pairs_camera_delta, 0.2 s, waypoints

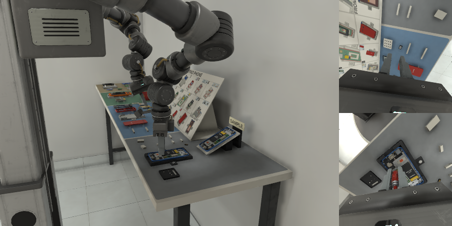R -28 134 906, 1 96 29, 6 -29 96, 15. L -94 -44 1178, 32 85 41, -90 41 -14, 22. Base. Camera 430, 0 -96 -29

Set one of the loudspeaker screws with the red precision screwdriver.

R: position x=-1 y=+0 z=+0 rotation rx=+0.0 ry=+4.8 rz=+1.4 grip=-14 | L: position x=+0 y=+0 z=+0 | base forward=+0 left=+0 turn_left=+0.0
